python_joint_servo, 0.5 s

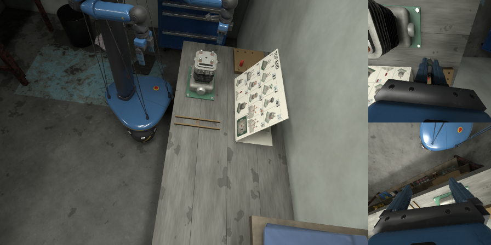R joints 3 -40 143 0 -98 -3, 221 -222 192, 10 0 -99, 0 100 0, 94. L joints -18 19 90 0 -108 26, 525 70 189, 0 0 -100, -13 99 0, 15. Torso joints 835. Base. Camera 663 -1009 1046, -12 50 -86, 93 37 8
right.servo_j([0.055, -0.692, 2.499, 0.006, -1.704, -0.053])
right.gripper.move(0.094)
left.servo_j([-0.318, 0.328, 1.567, -0.002, -1.893, 0.451])
left.gripper.move(0.015)
torso.move(0.835)
base.move(0.000, 0.000, 0.000)

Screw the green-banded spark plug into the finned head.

right.servo_j([0.048, -0.685, 2.496, 0.005, -1.710, -0.046])
left.servo_j([-0.315, 0.332, 1.559, 0.000, -1.890, 0.449])
left.gripper.move(0.009)
base.move(-0.001, 0.000, 0.000)
